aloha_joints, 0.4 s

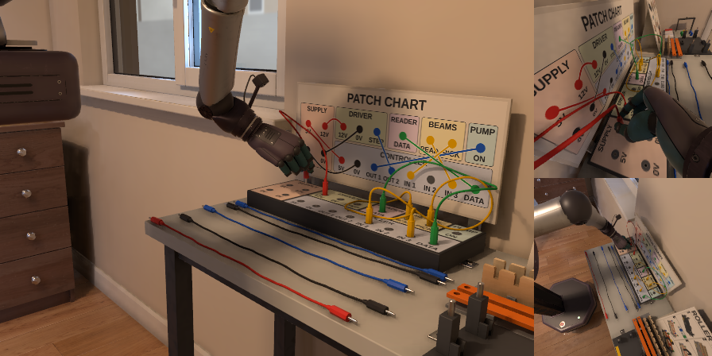R joints 7 79 36 85 60 -73 19, 663 38 85, 68 0 -73, 0 -100 0, 0, tips 15 36 124, 16 59 125, 6 44 67, -10 42 59, -21 40 53. Torso joints 776. Base. Camera -98 -701 332, 64 73 -25, 75 -66 1
[0.121, 1.375, 0.622, 1.490, 1.055, -1.276, 0.328, 0.00, 0.015, 0.036, 0.124, 0.016, 0.059, 0.125, 0.006, 0.044, 0.067, -0.010, 0.042, 0.059, -0.021, 0.040, 0.053, 0.776, 0.000, 0.000, 0.000]

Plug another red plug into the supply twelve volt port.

[0.120, 1.381, 0.618, 1.483, 1.054, -1.276, 0.329, 0.00, 0.015, 0.042, 0.122, 0.016, 0.053, 0.123, 0.007, 0.043, 0.067, -0.010, 0.042, 0.059, -0.021, 0.040, 0.053, 0.776, 0.000, 0.000, 0.000]
